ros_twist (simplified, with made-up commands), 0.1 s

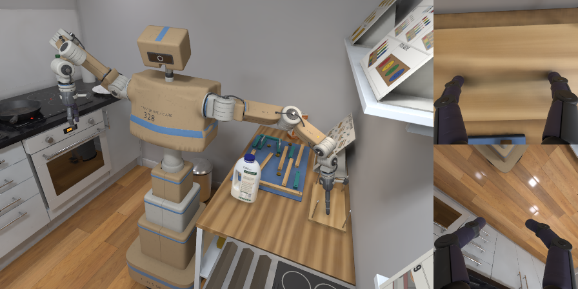R 293 -313 331, 1 0 -100, 80 61 0, 62, tips 0 -40 146, 0 39 147. L -67 825 28, 1 28 -96, 100 -3 0, 126, tips 0 75 146, 0 -75 146. Base. Camera 1006 593 837, -82 -28 -50, -36 93 7

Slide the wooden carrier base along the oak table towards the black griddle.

right_twist: {linear: {x: -0.005, y: 0.001, z: 0.001}, angular: {x: 0.00, y: 0.00, z: 0.00}}
right_gripper: {position: 0.062}
right_thumb: {thumb_x: 0.000, thumb_y: 0.000, thumb_z: 0.000}
right_index: {index_x: 0.000, index_y: 0.000, index_z: 0.000}
left_twist: {linear: {x: 0.060, y: -0.027, z: -0.001}, angular: {x: 0.00, y: 0.00, z: 0.00}}
left_gripper: {position: 0.126}
left_thumb: {thumb_x: 0.000, thumb_y: 0.000, thumb_z: 0.000}
left_index: {index_x: 0.000, index_y: 0.000, index_z: 0.000}
cmd_vel: {linear: {x: -0.001, y: 0.000}, angular: {z: 0.01}}
